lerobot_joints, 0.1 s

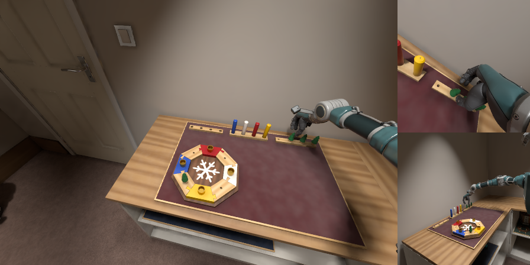R joints 87 52 -104 55 87 -40 17, 701 -437 97, -1 0 -100, 99 -16 -1, 34, tips 15 22 124, 24 71 125, 7 71 126, -10 40 66, -21 39 60. Torso joints 647. Base. Camera 136 -1 612, 72 4 -70, 5 -100 0
{"j1.pos": 87.0, "j2.pos": 52.2, "j3.pos": -103.6, "j4.pos": 54.9, "j5.pos": 86.9, "j6.pos": -40.4, "j7.pos": 17.2, "grip.pos": 35, "thumb_x.pos": 14.8, "thumb_y.pos": 22.2, "thumb_z.pos": 124.0, "index_x.pos": 24.2, "index_y.pos": 70.7, "index_z.pos": 125.1, "middle_x.pos": 6.7, "middle_y.pos": 71.1, "middle_z.pos": 125.8, "ring_x.pos": -9.8, "ring_y.pos": 40.1, "ring_z.pos": 65.9, "little_x.pos": -21.4, "little_y.pos": 38.7, "little_z.pos": 59.7, "t1.pos": 647.3, "forward.pos": 0.0, "left.pos": 0.0, "turn_left.pos": 0.0}

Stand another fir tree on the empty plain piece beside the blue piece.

{"j1.pos": 85.9, "j2.pos": 51.9, "j3.pos": -103.4, "j4.pos": 54.4, "j5.pos": 86.9, "j6.pos": -39.5, "j7.pos": 17.0, "grip.pos": 26, "thumb_x.pos": 14.8, "thumb_y.pos": 26.2, "thumb_z.pos": 124.0, "index_x.pos": 24.2, "index_y.pos": 66.7, "index_z.pos": 125.1, "middle_x.pos": 6.7, "middle_y.pos": 65.0, "middle_z.pos": 124.8, "ring_x.pos": -9.8, "ring_y.pos": 40.4, "ring_z.pos": 66.1, "little_x.pos": -21.1, "little_y.pos": 38.9, "little_z.pos": 59.0, "t1.pos": 647.2, "forward.pos": 0.0, "left.pos": 0.1, "turn_left.pos": 0.0}
